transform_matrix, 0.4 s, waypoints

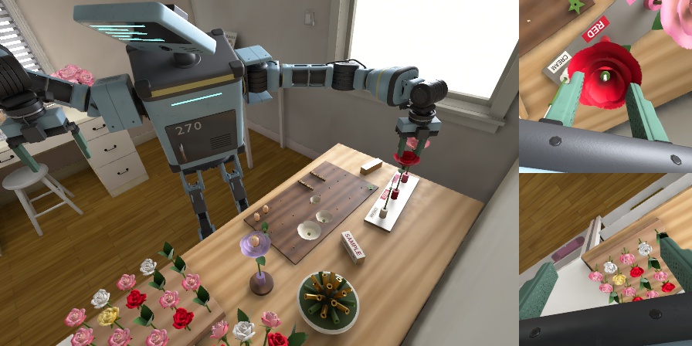R 320 -383 432, 0 0 -100, 0 100 0, 110. L 499 611 228, 0 0 -100, 42 91 0, 46. Base. Camera 1011 -84 780, -74 23 -63, 37 93 -9
right matrix: -1.000 0.000 -0.001 0.320 0.000 1.000 0.000 -0.383 0.001 0.000 -1.000 0.432; gripper: 0.110
left matrix: -0.909 0.417 0.001 0.499 0.417 0.909 0.003 0.611 0.001 0.003 -1.000 0.228; gripper: 0.046
base: 0.000 0.000 0.000

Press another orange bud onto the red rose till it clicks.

right matrix: -1.000 0.000 -0.001 0.320 0.000 1.000 0.000 -0.382 0.001 0.000 -1.000 0.432
left matrix: -0.909 0.417 0.001 0.496 0.417 0.909 0.004 0.605 0.001 0.004 -1.000 0.243
